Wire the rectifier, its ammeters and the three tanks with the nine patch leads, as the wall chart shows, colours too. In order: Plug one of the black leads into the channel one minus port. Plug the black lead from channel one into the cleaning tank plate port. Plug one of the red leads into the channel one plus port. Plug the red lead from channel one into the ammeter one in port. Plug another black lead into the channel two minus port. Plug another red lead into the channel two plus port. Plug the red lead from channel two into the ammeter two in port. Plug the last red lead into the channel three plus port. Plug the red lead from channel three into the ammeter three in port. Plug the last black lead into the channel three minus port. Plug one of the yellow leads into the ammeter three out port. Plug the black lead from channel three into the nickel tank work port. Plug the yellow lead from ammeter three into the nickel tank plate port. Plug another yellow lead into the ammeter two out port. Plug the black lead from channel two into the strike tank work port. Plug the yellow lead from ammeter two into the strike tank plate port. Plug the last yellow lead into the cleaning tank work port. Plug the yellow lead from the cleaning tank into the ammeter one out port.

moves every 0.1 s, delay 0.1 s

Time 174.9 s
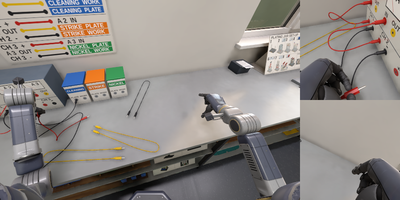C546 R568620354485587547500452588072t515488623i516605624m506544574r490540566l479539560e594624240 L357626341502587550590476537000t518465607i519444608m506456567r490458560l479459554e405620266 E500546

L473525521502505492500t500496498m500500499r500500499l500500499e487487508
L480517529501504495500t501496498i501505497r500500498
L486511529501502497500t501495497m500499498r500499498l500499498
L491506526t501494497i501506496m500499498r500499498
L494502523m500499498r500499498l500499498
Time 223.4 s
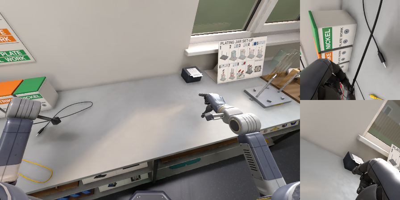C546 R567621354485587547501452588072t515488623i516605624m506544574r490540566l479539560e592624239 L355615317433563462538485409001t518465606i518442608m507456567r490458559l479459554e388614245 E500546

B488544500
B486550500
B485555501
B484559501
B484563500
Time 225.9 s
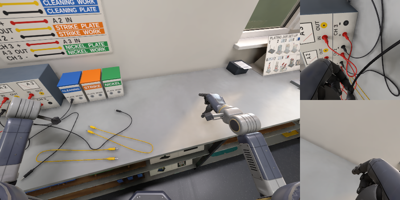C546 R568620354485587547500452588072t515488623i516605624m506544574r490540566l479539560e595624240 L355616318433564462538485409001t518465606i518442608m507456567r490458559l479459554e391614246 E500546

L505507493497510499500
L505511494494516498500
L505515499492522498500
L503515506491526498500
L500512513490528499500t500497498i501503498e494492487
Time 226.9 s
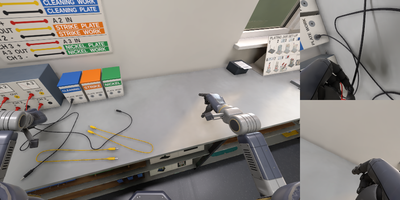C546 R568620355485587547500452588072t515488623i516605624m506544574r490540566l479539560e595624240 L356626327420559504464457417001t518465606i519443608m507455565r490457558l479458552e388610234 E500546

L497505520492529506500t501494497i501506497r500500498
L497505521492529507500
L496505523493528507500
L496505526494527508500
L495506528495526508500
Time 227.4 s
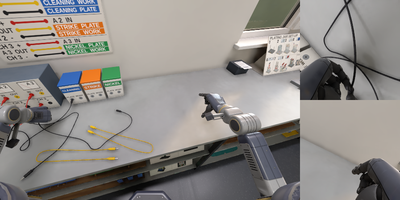C546 R568620355485587547500452588072t515488623i516605624m506544574r490540566l479539560e595624240 L354629341425554538434441454001t518465606i519443608m507455563r490457556l478458551e382601238 E500546

L494506531497522507500
L494505532498518506500
L494505529499513505500t500495498e498489527
L495503525500508503500t500494498
L496501519500504501500
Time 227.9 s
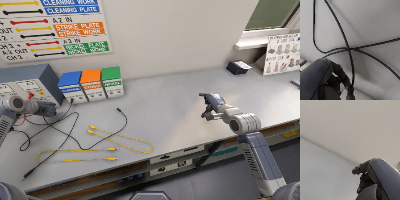C546 R568620354485587547500452588072t515488623i516605624m506544574r490540566l479539560e595624240 L351633359438548562430430484001t518465606i519443608m507455563r490457556l478458551e379595251 E500546

L498500513t500495498i500505497r500499500
L499499506t501497499i500504498
L500499501t501498499i500503498m500500502r500500502l500501501
Lm500500503r500501502l501501502
Lr500501502
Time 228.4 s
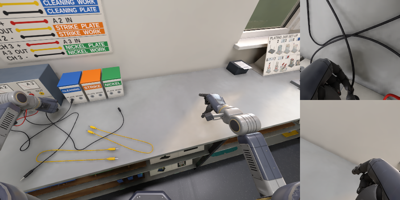C546 R568620354485587547500452588072t515488623i516605624m506544574r490540566l479539560e595624240 L350634365440548564430430487001t518465606i518443608m507455564r490457557l478459551e380593258 E500546

Lt500497499r500501502
L499501499501501501500
L497504499501503501500
L496505499501504500500
L496505500501504500500
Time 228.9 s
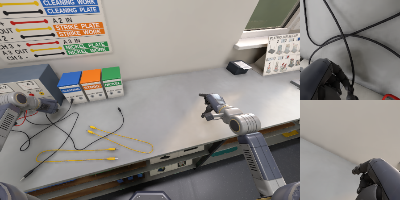C546 R568620354485587547500452588072t515488623i516605624m506544574r490540566l479539560e595624240 L349635365441547565430429488001t518465606i518443608m507455566r490458559l479459553e380594258 E500546

L497503501
L499501501m500501501l500500501
L499499502
L499499502
L500499502
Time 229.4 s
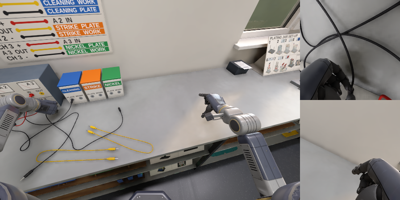C546 R568620354485587547500452588072t515488623i516605624m506544574r490540566l479539560e595624240 L348637366443547568430429490001t518465606i518443608m507456566r490458559l479459554e380594259 E500546

L500499502
L500498502
L500499502
hold
hold
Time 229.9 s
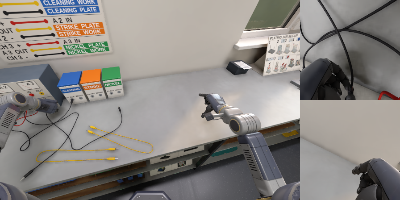C546 R568620354485587547500452588072t515488623i516605624m506544574r490540566l479539560e595624240 L347637368443547568430429490000t518465606i518443608m507456566r490458559l478459554e381594261 E500546

hold
L501499499
Lt500495498i501505498
L500499501501501500500t501491496i502509496
Lt501489494i502511494m500499498r500499498l500500499
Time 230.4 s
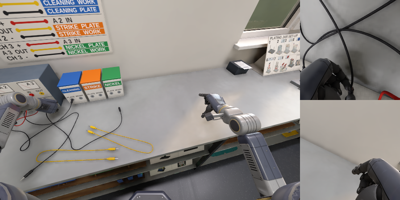C546 R568620354485587547500452588072t515488623i516605624m506544574r490540566l479539560e595624240 L347637368443546568430429490000t518465606i519443608m507456566r490458559l478459554e381594261 E500546

L500498502t501488494l500499498
L500498503t501486492i502514492m500499498r500499497
L500498504t501483490i503516490m500499498l500499498
L499498504t502481489i504517489
L499499504t502480487i503519486
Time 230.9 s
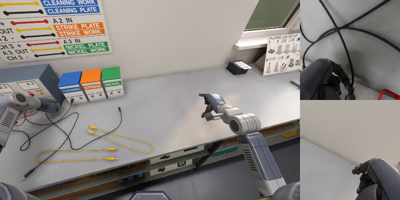C546 R568620355485587547500452588072t515488623i516605624m506544574r490540566l479539560e595624240 L347637369444546568430429490000t518464606i520443608m507455564r490457557l478458552e381594262 E500546

L499499504t503478485i504521484
L500498503
L499498504
L499498504i505521485
L499498505
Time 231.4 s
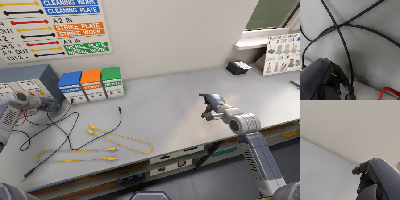C546 R568620355485587547500452588072t515488623i516605624m506544574r490540566l479539560e595624240 L347637371444546568430430490001t519464606i518443607m507455563r490457556l478458551e381593264 E500546

L498498506
L498498506
L498499507
L498499508
L498498508
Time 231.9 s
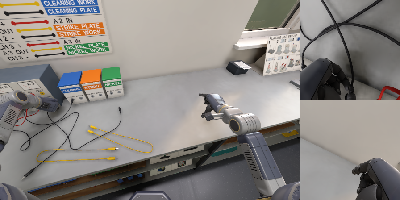C546 R568620355485587547500452588072t515488623i516605624m506544574r490540566l479539560e594624241 L347637372444547568430430490001t520464606i518443608m507455563r490457556l478458551e381593265 E500546

L498498506
hold
hold
hold
L499498502
L500498499t500478486
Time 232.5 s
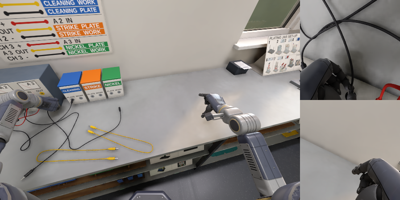C546 R568620355485587547500452588072t515488623i516605624m506544574r490540566l479539560e594624240 L346637372444546568430430490001t520464606i518443608m507455563r490457556l478458551e381593266 E500546

L500499497500500501500
L501499495
Lt500479486i505520485m500500499
Lt499483489i504517488r499499499
Lt500481487i505519486
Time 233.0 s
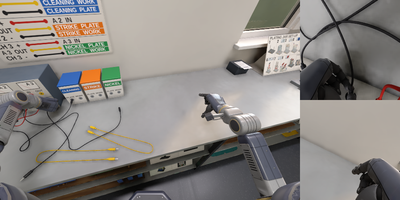C546 R568620354485587547500452588072t515488623i516605624m506544574r490540566l479539560e595624239 L347637371443546568430429490000t519464607i518443609m507455563r490457556l478458551e381593263 E500546

Lt500479485i505521484
L501498499t501478484i505522483
hold
hold
hold
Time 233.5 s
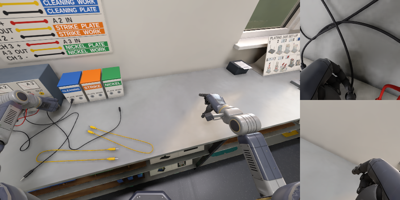C546 R568620354485587547500452588072t515488623i516605624m506544574r490540566l479539560e595624239 L347637371443546568430429490000t518464607i519443609m507455562r489457556l478458551e381593264 E500546

L501499499
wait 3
Lt501479486i505521484
Lt500489494i502511493
Lt500501500i500501500
Lt500502500i500499500
Lt500503500i500497500
Lt500504500i500496500
Lt500505500i500495499m500501503r500502502l500501502
Lt500502500m500501506r500501504l500501503
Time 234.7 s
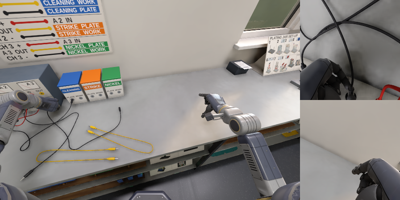C546 R568620354485587547500452588072t515488623i516605624m506544574r490540566l479539560e595624240 L347637371443546568430429490005t518467607i518440609m507455562r489457556l478458551e381593264 E500546

Lr501502507l501502506
Li499500500m500500506r500500505l501501503
Lm499500506r500501502l501502504
Li500501500r500500502l501501503
Lm500501503r500500502
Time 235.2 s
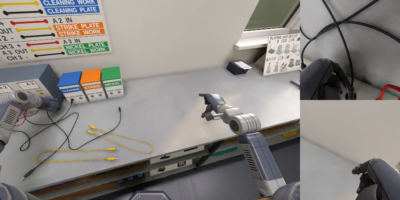C546 R568620354485587547500452588072t515488623i516605624m506544574r490540566l479539560e595624240 L347637371443546568430429490008t518469607i518437608m507456571r490459562l478460556e381593264 E500546

Lt500501500i500499500m500500502r500500502
L502494493t500502500i500498500r500500502l500500501
L504487484m500500501
L508481474499500498500r500501501
L513477466497500495500r500501501
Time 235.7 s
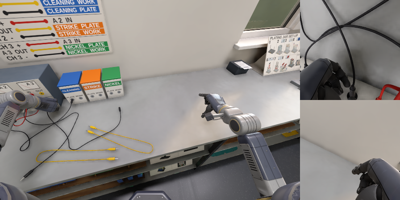C546 R568621354485587547500452588072t515488623i516605624m506544574r490540566l479539560e595624239 L348634368443546568430429490010t518470607i518435608m506456574r490459565l479461559e380593260 E500546

L524478463493499490500
L537484465489498486500e494492484
L547492473486499484500e495490496
L552498482483500482500e498492510
L554503488481501482500e501493522
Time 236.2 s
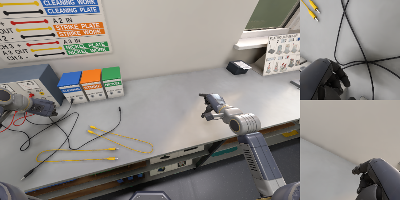C546 R568620355485587547500452588072t515488623i516605624m506544574r490540566l479539560e595624240 L367626349456569557416446500010t518471607i518435608m506456574r490460566l479461559e377590251 E500546

L554506492479502483500e503493529
L554508494478504484500e506494534
L554508494477506485500e510496538
L554509494477506486500e514499538
L553511494478506489500e517502537
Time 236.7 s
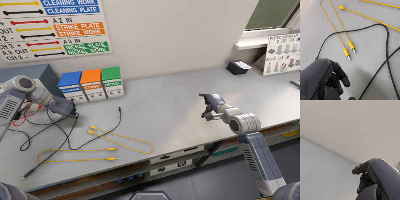C546 R568621354485587547500452588072t515488623i516605624m506544574r490540566l479539560e595624240 L394631344481594528405475520010t518471607i518435608m506456574r490460566l479461559e380588265 E500546

L547511495482506491500e517504532
L539510495486506493500e516505525
L530509496491504496500e513505517
L522508497495502498500
L513506497497501499500
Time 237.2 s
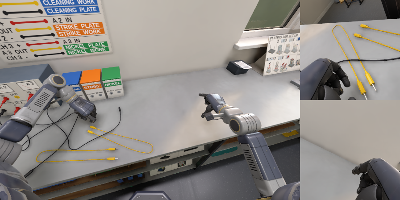C546 R568620354485587547500452588072t515488623i516605624m506544574r490540566l479539560e594624239 L419637340497600498406498535010t518471607i518435608m506456574r490460566l479461559e388590279 E500546

L505502498
hold
hold
L499501496t499495500i500505500
L497503492
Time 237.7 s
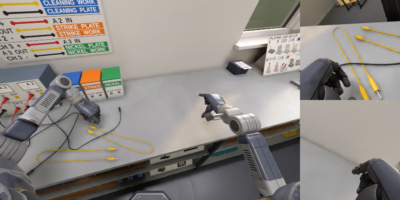C546 R568621354485587547500452588072t515488623i516605624m506544574r490540566l479539560e594624239 L422639340498600495407500536010t518471607i518435608m506456574r490460566l479461559e389592280 E500546

L496506488i501506500
L496509487501499499500t500498500i500506500
L497510490i501506500
L498510493t500499500i500506500
L499508496t500498500i501506499
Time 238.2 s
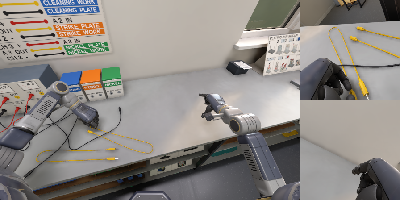C546 R568621354485587547500452588072t515488623i516605624m506544574r490540566l479539560e595624240 L420643335499600496406500535001t517466607i518443609m506457574r490460566l479461559e388595275 E500546

L500506498t500497500
Lt500496500
Lt500496500
Lt500496500
Lt500495500
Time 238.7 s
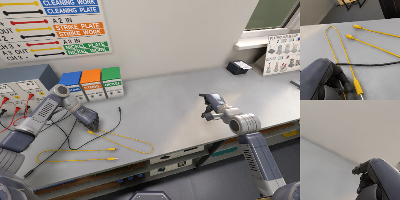C546 R568621354485587547500452588072t515488623i516605624m506544574r490540566l479539560e594624240 L420646334499600496406500535000t517462607i519448608m506457574r490460566l479461559e388597274 E500546

Lt500498498i500502499
L500501499t501498498i501503498m500500498r500500498l500500498
L501503499m500500497r500500497
L501505499499500501500m500500497l501500497
L500504499i500503499m500500497r500500497l501499498
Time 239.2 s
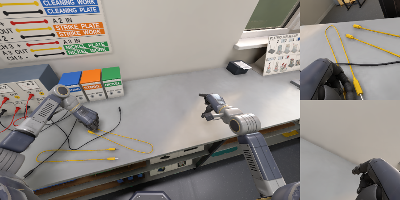C546 R568621354485587547500452588072t515488623i516605624m506544574r490540566l479539560e594624240 L420647334498600496406500535000t517460606i520449607m506457572r490460564l478461558e388597274 E500546

L500503499500501500500m500500497r500499498l501499498
L500503499r500499498
L500503499
hold
hold
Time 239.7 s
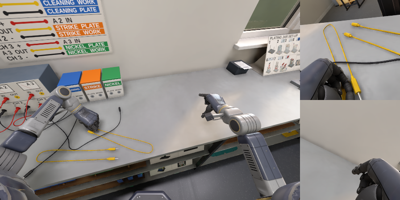C546 R568621354485587547500452588072t515488623i516605624m506544574r490540566l479539560e594624240 L420648334498600495407500536000t517461606i519449608m506456569r490459561l479460555e389598275 E500546

Lm500500499
Li500501499
hold
hold
L501500501t500498499
L502500503
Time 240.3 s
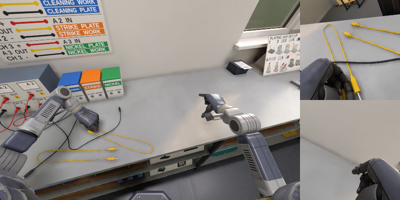C546 R568621354485587547500452588072t515488623i516605624m506544574r490540566l479539560e594624240 L420649334498600495407500536000t517460606i519449607m507456568r490459561l479460555e389598275 E500546

L503499505
L504499507t501496498i501504498
L504499509t501494497i501506497m500499498r500499498l500499498
L503499509m500500497r500500497e503494510
L503499507t501494497m500500497l500500498
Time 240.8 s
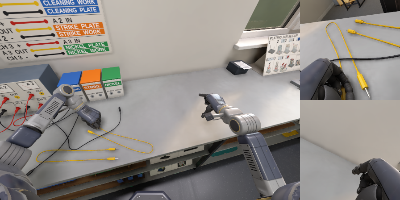C546 R568621354485587547500452588072t515488623i516605624m506544574r490540566l479539560e594624240 L422649338498600495407500536000t517460606i519450607m507456567r490459560l479459554e390597278 E500546

L502499505m500500497r500499497l500499498
L501497502m500499498
L500493498l500499498
L499488496m500499499r499499499
L499485496
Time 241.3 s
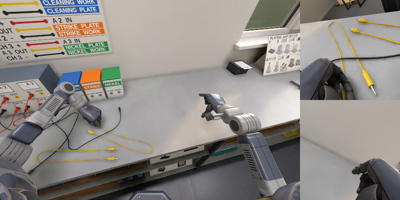C546 R568620354485587547500452588072t515488623i516605624m506544574r490540566l479539560e595624240 L422646340498600495407500536000t517460606i519450607m507455563r490458557l478458551e391595280 E500546

L499484496
L499485495
L499488496
L499492497t500498499i500502499r500499499
L500495498i500501499m500501502r500500501l500501501
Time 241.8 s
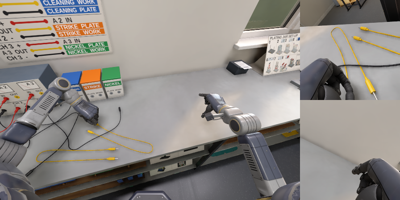C546 R568620354485587547500452588072t515488623i516605624m506544574r490540566l479539560e595624240 L421639338498600495407500536000t517460606i519450607m507455563r490457556l478458551e389593279 E500546

Lt500499499m500501503r500501502l501501502
Lm500501504r500501503l501501503
Lr500501503
L501499499500499500500i501501499m500500502
L502495499500495499500t501501499i500497500m500500502r500500502l500500502
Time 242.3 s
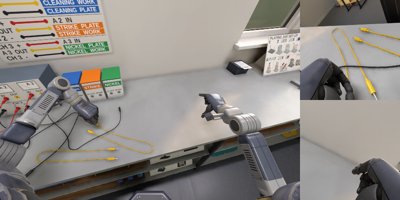C546 R568620354485587547500452588072t515488623i516605624m506544574r490540566l479539560e595624240 L421638338498600495406500535000t517461606i519449607m507456567r490458559l479459554e388593279 E500546

L502490498499491498500t500507500i499490501m500499503r500500502l501502503e496499494
L503488496498485496500t500511501i498486501m500500506l501502503e494502488
L504487494498478495500r500500502l500501503e493509479
L503487493498474493500i499494500m499501504r500500502l500500502e493514472
L503486493499472492500t500502500r500500502l500500502e495516468
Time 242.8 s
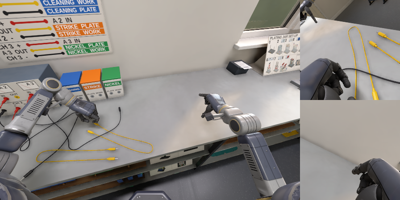C546 R568621354485587547500452588072t515488623i516605624m506544574r490540566l479539560e594624239 L423633336506600493400507507010t517471607i518435608m507456573r490458562l479461557e386595273 E500546

L504487493500471492500t500500499r500500502e498519465
L504487492501472492500l500500501e501520464
L504487492501472492500r500501501e504521463
L504487493502472493500r500501501e508522463
L504487493503472493500e512522463
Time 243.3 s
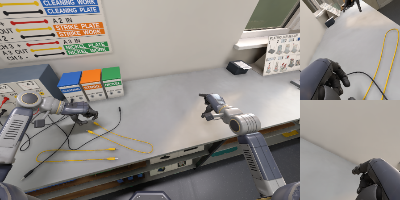C546 R568621354485587547500452588072t515488623i516605624m506544574r490540566l479539560e595624240 L426626333523597502413521455010t517471606i518435608m506457574r490459565l478461559e385605253 E500546

L504486493503471493500r500501501
L504486494504472493500
L504484495505472494500
L504482496506472495500
L505480498506472496500e530522486
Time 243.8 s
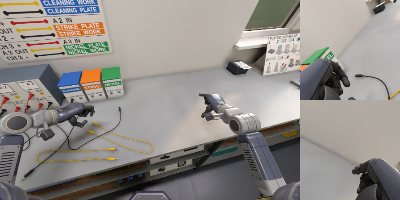C546 R568620355485587547500452588072t515488623i516605624m506544574r490540566l479539560e595624240 L428617331528593525453535419010t517471606i518435608m506457574r490460566l478461559e395618234 E500546

L505477502506474496500e533524501
L504475505506476497500e531522513
L502477508505480498500e514511517
L501480511504485499500e497500517
L501488513503491500500
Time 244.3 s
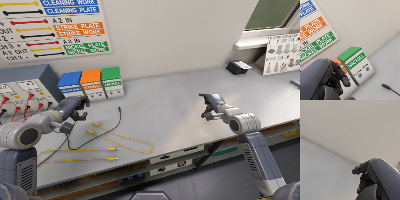C546 R568620355485587547501452588072t515488623i516605624m506544574r490540566l479539560e594624240 L429604335518588545494546412010t517471606i518435608m506457574r490460566l478461559e409628235 E500546

L500496513501495500500
L500499508
L500499502501499500500
hold
hold
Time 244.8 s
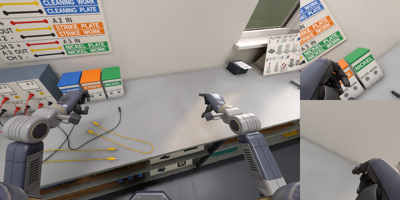C546 R568620354485587547500452588072t515488623i516605624m506544574r490540566l479539560e595624240 L430602340515587548501548412010t517471606i518435608m506457574r490460566l478461559e407627240 E500546

hold
B498506505
B494517514
B489529523
B485540531
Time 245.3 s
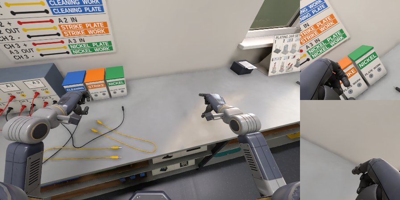C546 R567621354485587547501452588072t515488623i516605624m506544574r490540566l479539560e594624239 L429602339514587548500548412010t517471606i518435608m506457574r490460566l478461559e407627241 E500546

B482548538
B479554543
L501500499 B478557546
B478557546
B478555545
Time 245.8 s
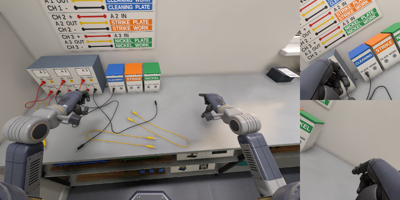C546 R568620354485587547500452588072t515488623i516605624m506544574r490540566l479539560e598624239 L430602339515587548501548412010t517471606i518435608m506457574r490460566l478461559e411627243 E500546

B480551541
B483544536
B486536529
B491525520
B496513511
